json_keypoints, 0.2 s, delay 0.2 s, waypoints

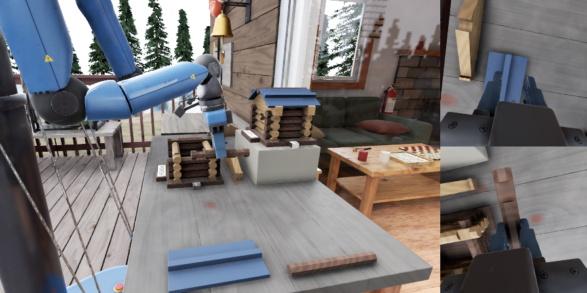R 454 -80 135, 18 -1 -98, -2 -100 1, 22. L 545 445 119, 39 -1 -92, 0 -100 1, 36. Base. Camera 314 -715 362, 20 93 -31, 98 -21 2
{"right": {"points": [432.4, -78.8, 252.9, 454.1, -59.0, 134.6, 453.1, -101.1, 134.9]}, "left": {"points": [499.1, 445.6, 230.0, 545.3, 416.7, 119.4, 545.5, 472.9, 119.1]}, "base": [0.0, 0.0, 0.000]}

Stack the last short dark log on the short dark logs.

{"right": {"points": [371.2, 16.1, 244.6, 392.0, 25.6, 126.3, 392.0, 5.4, 126.4]}, "left": {"points": [540.3, 544.5, 207.7, 599.8, 516.2, 103.6, 600.1, 572.3, 103.6]}, "base": [0.3, 0.5, 0.001]}
